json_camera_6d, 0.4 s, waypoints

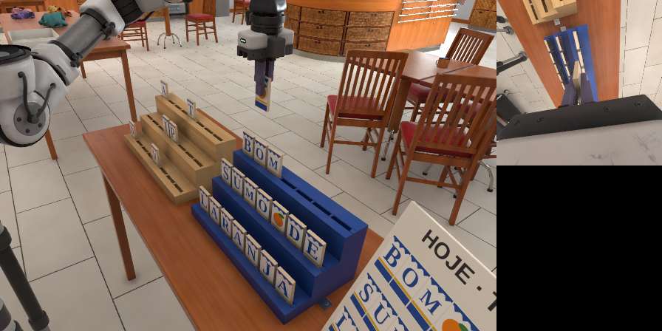R 33 -168 744, -3 85 53, 82 -28 50, 7. Base. Camera 592, 2 -85 -52
{"arm": {"position": [0.033, -0.168, 0.744], "rotation": [-0.569, -0.452, 0.687, 0.822, -0.279, 0.496], "gripper": 0.007}, "base": [0.000, 0.000, 0.000]}

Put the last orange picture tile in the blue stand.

{"arm": {"position": [0.088, -0.111, 0.691], "rotation": [-0.568, -0.449, 0.690, 0.822, -0.281, 0.495], "gripper": 0.000}, "base": [0.000, 0.000, 0.000]}
